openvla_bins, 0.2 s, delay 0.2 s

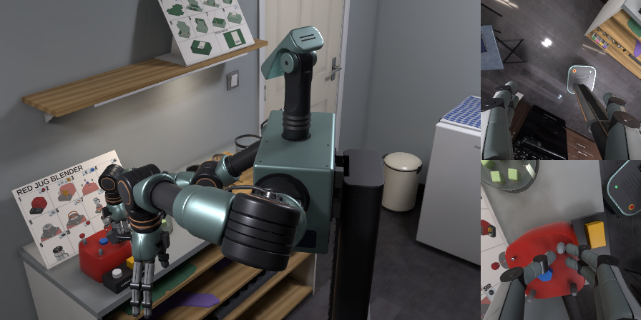R -412 260 1751, -2 86 50, 60 41 -68, 14, tips 0 -16 145, 12 15 146, -12 14 146. L -178 256 1058, 2 89 46, 17 -46 87, 126, tips 0 75 145, 12 -74 147, -12 -74 147. Base. Camera 1158, -2 -89 -46

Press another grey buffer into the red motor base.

136 130 124 130 127 129 28 128 128 128 128 128 128 128 128 128 128 128 128 128 128 128 255 128 128 128 128 128 128 128 128 128 128 128 128
